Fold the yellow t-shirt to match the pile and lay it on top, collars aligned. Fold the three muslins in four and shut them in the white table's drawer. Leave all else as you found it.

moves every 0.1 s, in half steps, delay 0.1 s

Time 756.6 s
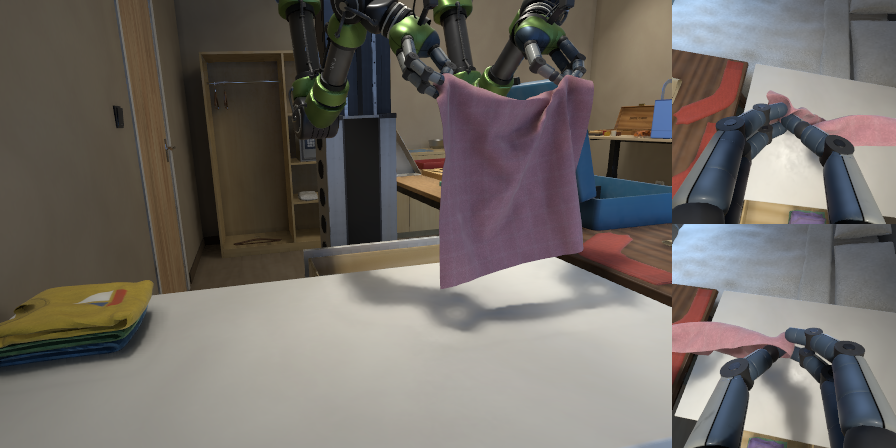C514 R541491425526571435409495458000t500500644i512509642m488506647e485502520 L598491440517574435404498473000t500506644i512495646m488498647e588500549

hold
hold
hold
hold
hold
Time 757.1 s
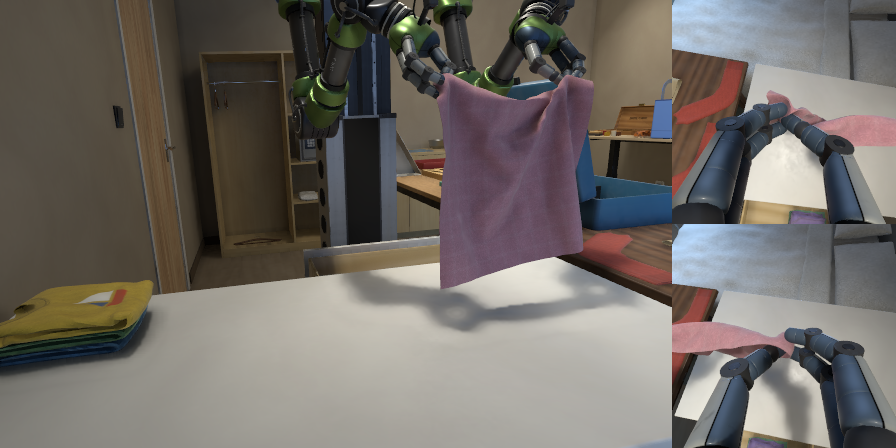C514 R541491425526571435409495458000t500500644i512509642m488506647e485502520 L598491440517574435404498473000t500506644i512495646m488498647e588500549

hold
hold
R501498485499500502500 L504500484498500499500
R502500465499498502500 L508500466498502499500
R503500450498498504500 L511502452496502498500
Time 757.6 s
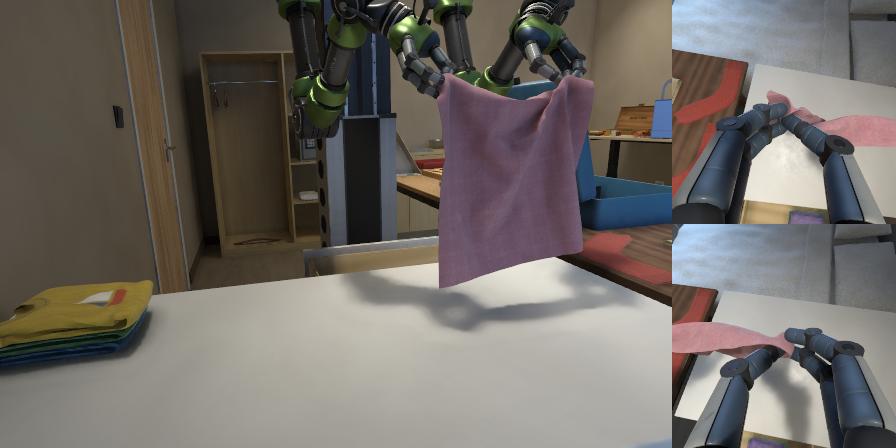C514 R541491425526571435409494458000t500500644i512509642m488506647e485501519 L598491439517574435404498473000t500506644i512495646m488498647e588500549

R503500445498498504500 L511506447496502498500
R504498444498498504500 L510508445496502498500
R503498445498498504500 L510506445496502498500
R502498443496498503500 L509508446496502498500
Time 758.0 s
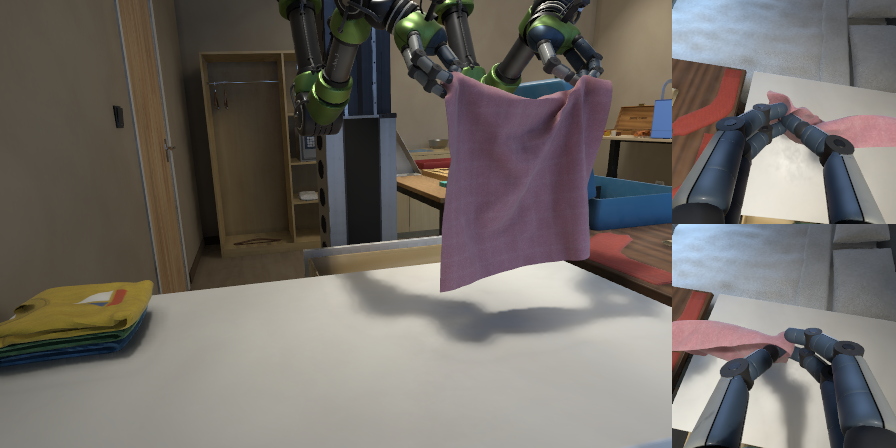C514 R542492415525571435410492457000t500500644i512509642m488506647e487499512 L600493429516573434403498474000t500506644i512495646m488498647e590497543

R502498443496498503500 L510508445495502497500
R503500441498498504500 L509512442
R504500439498498504500 L510512440497502496500
R505502433496498503500 L510514436496502498500
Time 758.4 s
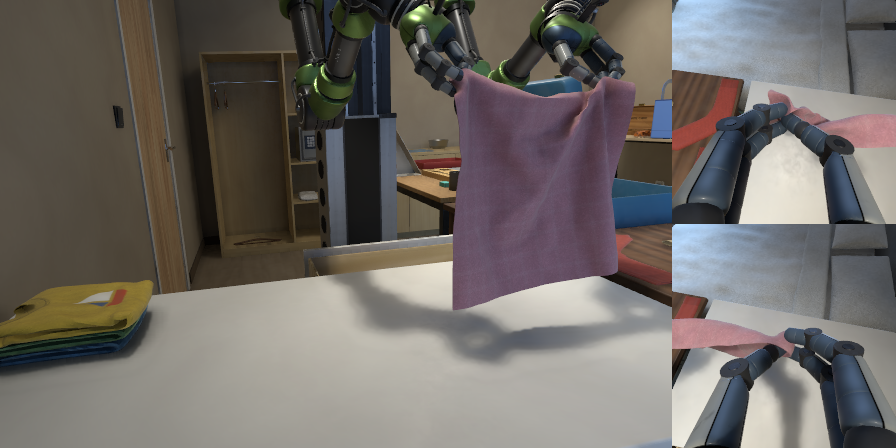C514 R542492404525571434411490456000t500500644i512509642m488506647e489495503 L602495419517571432403499475000t500506644i512495646m488498647e591494536

R505506428 L510514431495500497500
R505512424494500499500 L510518424494500499500
R506518422494500499500 L509520421495500497500
R505526424494500499500 L510524424494500499500
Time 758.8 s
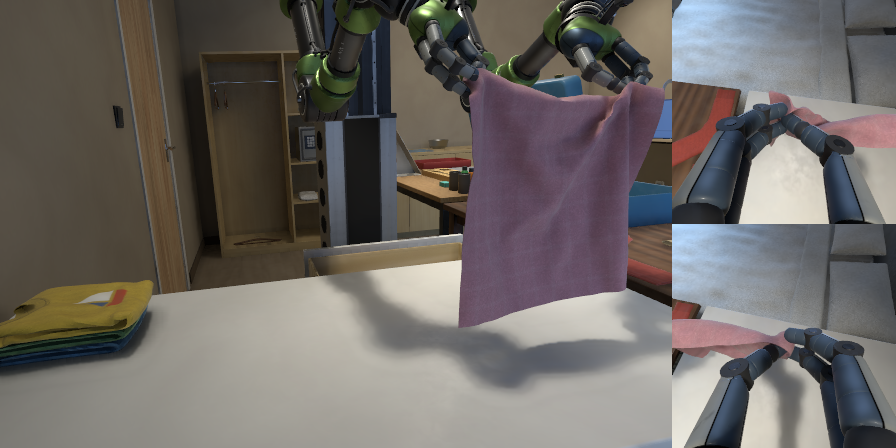C514 R543493391525570433412488455000t500500644i512509642m488506647e491491495 L604498406517570430403500476000t500506644i512495646m488498647e593489528

R505532433 L509528435494500499500
R503540454496500498500 L505536455
R500546478496500498500 L502544479496500498500
R495560504 L497558505
